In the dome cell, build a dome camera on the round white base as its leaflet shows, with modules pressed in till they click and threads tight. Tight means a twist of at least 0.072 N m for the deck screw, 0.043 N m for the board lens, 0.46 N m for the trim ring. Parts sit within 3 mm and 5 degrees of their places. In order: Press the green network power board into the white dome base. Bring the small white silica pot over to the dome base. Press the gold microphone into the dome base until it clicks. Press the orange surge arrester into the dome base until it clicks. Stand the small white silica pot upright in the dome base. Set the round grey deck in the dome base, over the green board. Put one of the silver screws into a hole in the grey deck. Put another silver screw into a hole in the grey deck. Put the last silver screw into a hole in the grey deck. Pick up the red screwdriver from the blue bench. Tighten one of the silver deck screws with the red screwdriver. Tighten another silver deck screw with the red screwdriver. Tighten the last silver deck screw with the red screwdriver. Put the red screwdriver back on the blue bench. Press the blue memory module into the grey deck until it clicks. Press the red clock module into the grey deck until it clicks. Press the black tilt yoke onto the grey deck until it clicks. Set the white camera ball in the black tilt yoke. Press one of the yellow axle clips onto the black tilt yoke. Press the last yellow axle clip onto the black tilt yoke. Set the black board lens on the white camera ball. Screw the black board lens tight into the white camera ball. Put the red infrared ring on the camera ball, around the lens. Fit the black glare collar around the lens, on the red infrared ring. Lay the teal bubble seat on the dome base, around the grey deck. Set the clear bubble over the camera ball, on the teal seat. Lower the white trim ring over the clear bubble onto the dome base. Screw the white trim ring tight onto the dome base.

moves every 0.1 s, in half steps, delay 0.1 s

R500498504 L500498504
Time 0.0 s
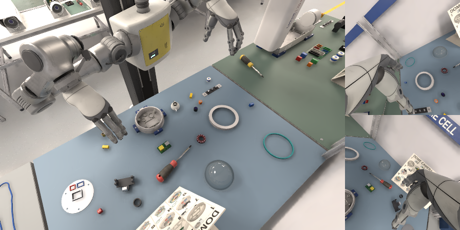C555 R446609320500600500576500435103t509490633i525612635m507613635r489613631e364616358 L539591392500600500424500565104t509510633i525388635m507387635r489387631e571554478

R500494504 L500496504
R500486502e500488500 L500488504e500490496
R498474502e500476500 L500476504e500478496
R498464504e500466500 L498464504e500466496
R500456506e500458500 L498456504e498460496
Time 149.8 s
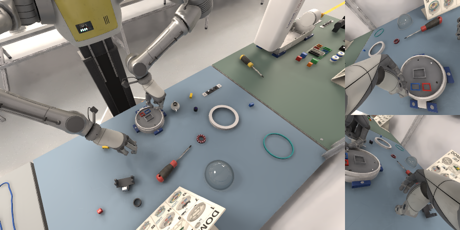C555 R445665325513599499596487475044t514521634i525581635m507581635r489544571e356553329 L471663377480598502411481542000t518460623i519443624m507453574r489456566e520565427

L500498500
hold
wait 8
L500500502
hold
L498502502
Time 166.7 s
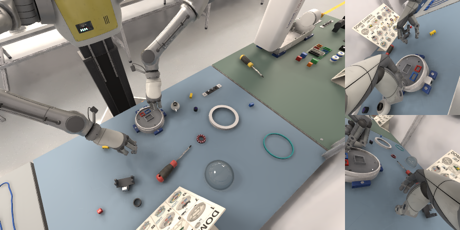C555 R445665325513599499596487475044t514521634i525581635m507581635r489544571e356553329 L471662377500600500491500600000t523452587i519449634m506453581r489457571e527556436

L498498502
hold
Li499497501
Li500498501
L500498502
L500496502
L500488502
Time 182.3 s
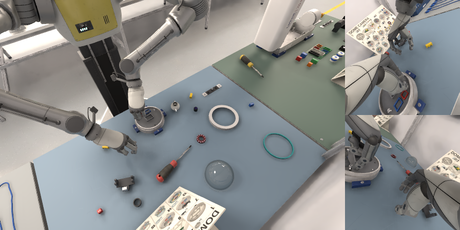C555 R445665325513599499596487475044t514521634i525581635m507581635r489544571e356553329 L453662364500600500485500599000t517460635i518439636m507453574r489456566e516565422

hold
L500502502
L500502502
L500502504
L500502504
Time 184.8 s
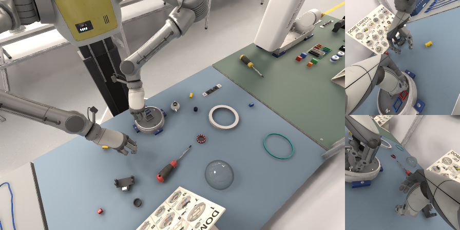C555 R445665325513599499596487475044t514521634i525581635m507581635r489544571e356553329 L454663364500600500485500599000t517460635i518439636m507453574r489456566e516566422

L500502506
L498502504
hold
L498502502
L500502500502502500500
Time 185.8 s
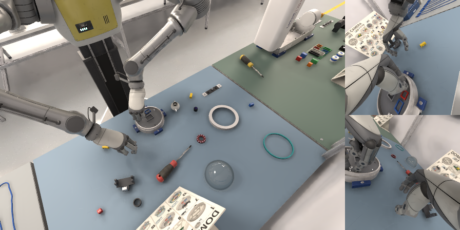C555 R445665325513599499596487475044t514521634i525581635m507581635r489544571e356553329 L453663364500600500499500600000t517460635i518439636m507453574r489456566e517564423

hold
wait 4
Lt500496499
L500502504t500498500i500502500
Lt500501500i500499500
L500504504
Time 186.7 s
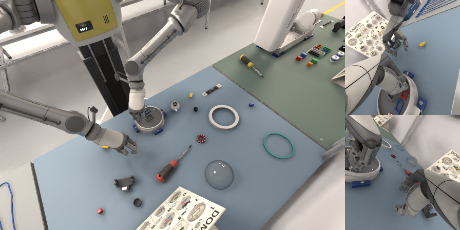C555 R445665325513599499596487475044t514521634i525581635m507581635r489544571e356553329 L453663364500600500499500600000t517461635i517439636m507453574r489456566e517564423

Lt500501500i500499500
Lt500501500i500498500
Lt500503500i500496500
Lt499505500i499494500
Lt499506500i499494500
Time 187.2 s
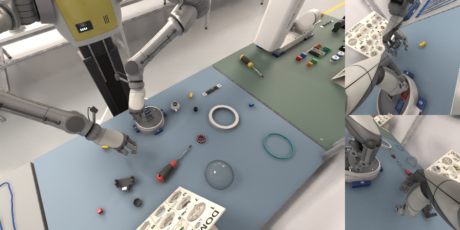C555 R445665325513599499596487475044t514521634i525581635m507581635r489544571e356553329 L453664364500600500499500600001t516462634i517437635m507453574r489456566e517564423

Lt499506500i499494500
L502502504t499506501i499494501
Lt499506501
Lt500502501i500499501m500500506r500501506
Lt501493499i501505499m500500505r500501505
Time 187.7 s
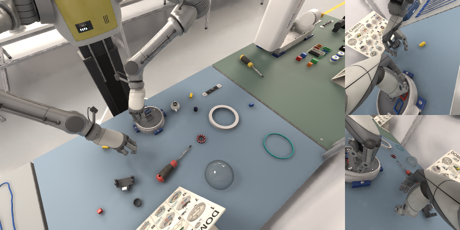C555 R445665325513599499596487475044t514521634i525581635m507581635r489544571e356553329 L453664364500600500499500600006t516465634i517434635m507453574r489456566e517564423

Lt501486496i502512496m500500501r500500501
Lt501483494i502516494m500500497r500500497
Lt501490497i501508498
Lt500498500i500500501m500500497r500500497
Lt499498500i500501500m500500497r500500497
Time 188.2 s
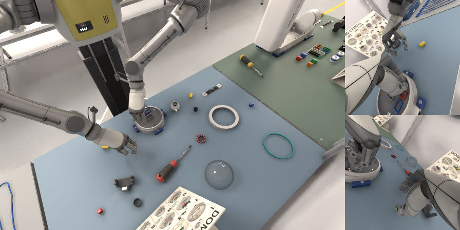C555 R445665325513599499596487475044t514521634i525581635m507581635r489544571e356553329 L453664364500600500499500600000t517459633i518439634m507453575r489457567e517564423

Lt500499500i500501500
L502500500m500500501r500500501
L502496500t500499500i500500499m500500502r500500502
Lt500500499i500499499
Li500499500
Lt500500499
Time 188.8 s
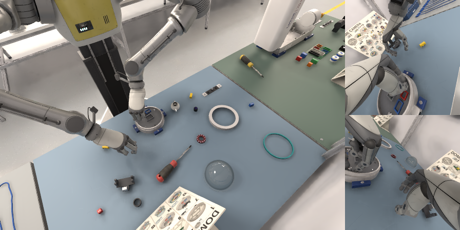C555 R445665325513599499596487475044t514521634i525581635m507581635r489544571e356553329 L453663364500600500499500600000t517461634i518439634m507453575r489456567e517563423

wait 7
L500490502t500499500
L502480504
L508468508500498500500t500501500i500499500m500500501r500500501
R500498506500502500500 L518464514500494500500t499503501i499497501m500500502r500500503
R496498518498510500500 L544468528500488500500t499504501i499496501r500500503
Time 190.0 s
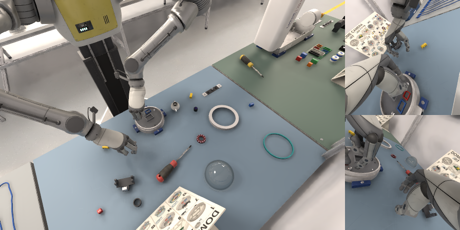C555 R445665325513599499596487475044t514521634i525581635m507581635r489544571e356553329 L455659365500600500497500600000t517461633i518437634m507453576r489457567e519559425

R488500534498522502500 L570478542500482500500t499504501m499500502r500500503
R480500554496538504500 L588488554500478500500m499500502
R476498570494550504500 L594496558500476500500i500499500m499500502e550488572
R474498576494558504500 L598500560500476500500m500500502e546488576
R474498578494560506500 L600502560500474500500t500501500
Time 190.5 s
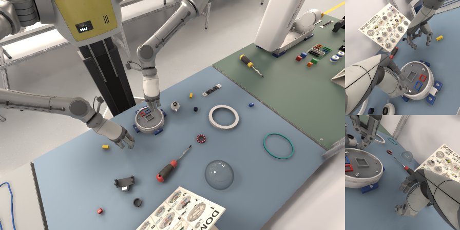C555 R441665335510599494587489452044t514521634i525581635m507581635r489544571e346566329 L472655375500600500482500598006t516465634i517433635m506453579r489457571e529555439

R474500580494562506500 L600502560502474500500
R474500580496560508500e576558506 L600502560502474500500
R474500572496554508500 L598502560500474500500
R478500562496548508500 L598502558500474498500
R482500552498538506500e568534514 L596502558500476498500
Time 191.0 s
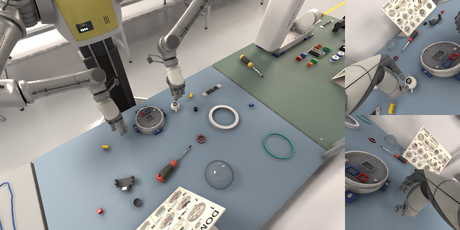C555 R433665354500599488551490414044t514521634i525581635m507581635r489544571e359582330 L499656390499600500459500591007t516466634i517433635m507453580r489457571e540553462

R486502540498530506500e566512512 L596502558502476500500
R490502526500520504500e552498510 L596502558502474500500
R494500516500512504500e536494506 L596500556500474498500
R496498508500506502500e520492502 L594500556500474498500
Re508494500 L590500554500476500500
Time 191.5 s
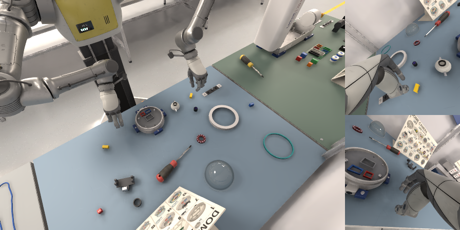C555 R430665363494599488529491405044t514521634i525581635m507581635r489544571e372586333 L525657405500600500439500580007t516466634i517433635m507453580r489457571e543550484

L580500548500478500500
L568500542500482498500
L554500534500486498500e498494524
L542498526500488500500
L526498516500492500500
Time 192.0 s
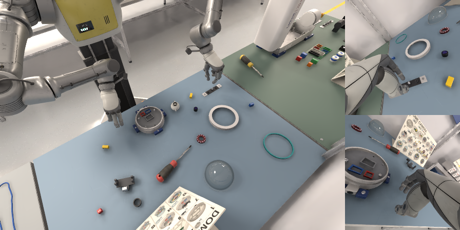C555 R430665363494599488528491404044t514521634i525581635m507581635r489544571e373585333 L546657417500600500426500567007t516466634i517433635m507453580r489457571e543548498

L514498510502494498500
hold
L500498502
hold
hold
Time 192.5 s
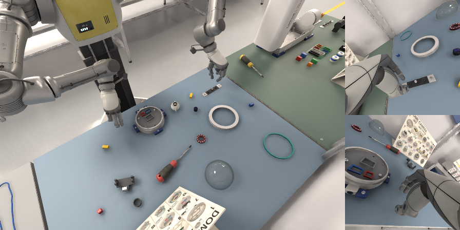C555 R430665363493599489528491404044t514521634i525581635m507581635r489544571e373585333 L550657419500600500423500564007t516466634i517433635m507453580r489457571e543548499

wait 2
L496496500
R496500498 L494496498
R494500498 L494496498
hold
L496498500
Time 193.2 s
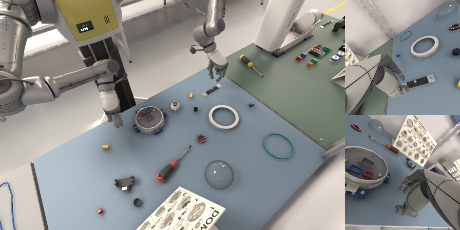C555 R430665363493599489528491404044t514521634i525581635m507581635r489544571e373585333 L550657419500600500423500564007t516466634i517433635m507453580r489457571e543548499

hold
hold
L492510488
L486526474498502500500
R498500500 L486538470
L490542480
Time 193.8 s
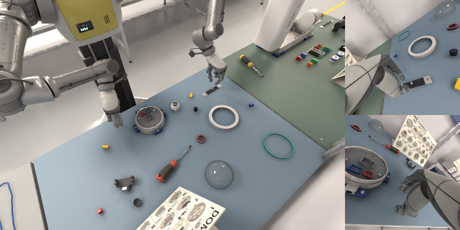C555 R430665363493599488528491404044t514521634i525581635m507581635r489544571e373585333 L548661416500600500423500564007t516466634i517433635m507453580r489457571e544550496

L494536492
L496526500
L496512500
L496504500
hold
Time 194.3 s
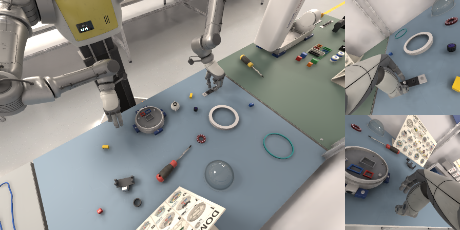C555 R430665363493599488528491404044t514521634i525581635m507581635r489544571e373585333 L547669414500600500424500564007t516466634i517433635m507453580r489457571e544556490

hold
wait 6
L500496502
hold
hold
hold
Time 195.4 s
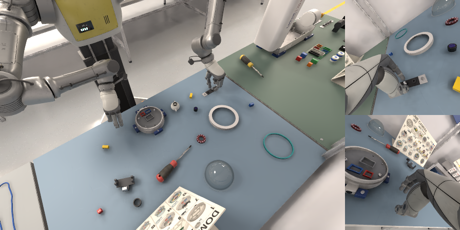C555 R430665363493599488528491404044t514521634i525581635m507581635r489544571e373585333 L548669414500600499424500564007t516466634i517433635m507453580r489457571e544556490

hold
L500498502
hold
hold
hold
L496498500
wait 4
Lt500497500i500503500
Lt501496500i500504500
Li500505500
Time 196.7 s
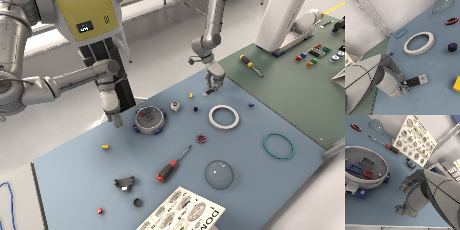C555 R430665363493599488528491404044t514521634i525581635m507581635r489544571e373585333 L548669414500600499424500564007t516466634i517433635m507453580r489457571e544556491

Lt501496500i501505500
Lt501496500i501505500
Li501505500
Lt500499499i500502499
Lt500497499i500504498m500500498r500500498
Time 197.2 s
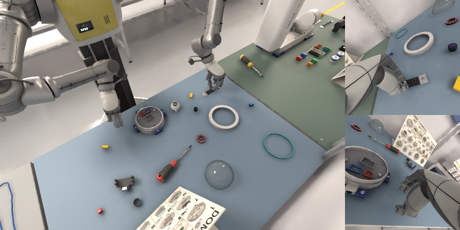C555 R430665363493599488528491404044t514521634i525581635m507581635r489544571e373585333 L548669414500600499424500564000t517461634i518439636m507453580r489457571e544556491

Lm500500496r500500497
Lt501494499i501505499r500500497
Lm500500497r500499497
Lm500500498
Lt500496499m500500498r500499498
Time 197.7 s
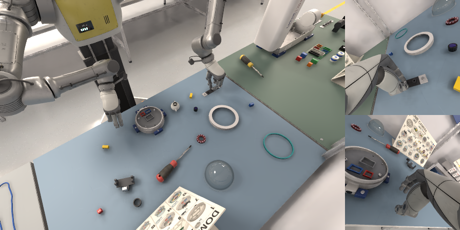C555 R430665363493599488528491404044t514521634i525581635m507581635r489544571e373585333 L548669414500600499424500564000t517461634i518440636m507453576r489456567e544556491

hold
L498496500
L498494500
L498494502
L496494502
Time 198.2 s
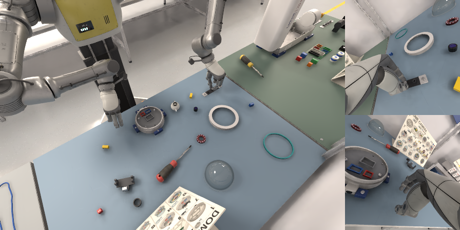C555 R430665363493599488528491404044t514521634i525581635m507581635r489544571e373585333 L548668414500600499424500564000t517461634i518440636m507452574r489455566e544556491

hold
hold
L498498500
hold
hold
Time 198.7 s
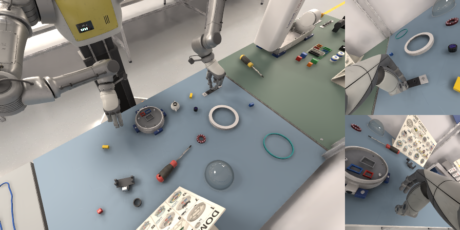C555 R430665363493599488528491404044t514521634i525581635m507581635r489544571e373585333 L548668414500600499424500564000t517461634i518440636m507452574r489455566e544556491

hold
hold
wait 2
L496496500
L496494500
L498488502
